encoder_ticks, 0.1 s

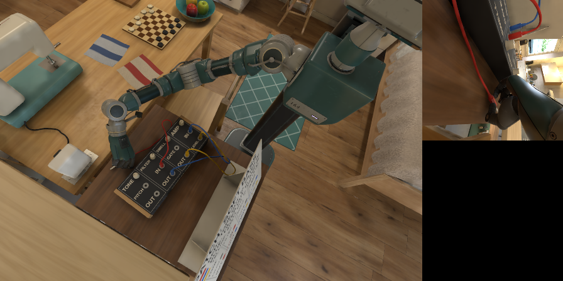R joints 20 48 1 69 86 -69 -110, 584 -449 2, 56 -14 -82, 24 97 0, 3, tips 17 34 103, 19 61 103, 7 44 70, -9 40 62, -21 39 56. Torso joints 654. Base. Camera 616 -125 796, -38 -10 -92, -55 83 13
2280,2599,2061,2833,3027,1264,791,3,17,34,103,19,61,103,7,44,70,-9,40,62,-21,39,56,654,0,0,2048

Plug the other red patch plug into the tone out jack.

2256,2600,2072,2858,3017,1289,822,19,17,22,106,16,73,108,7,44,74,-10,41,65,-21,39,59,654,0,0,2048
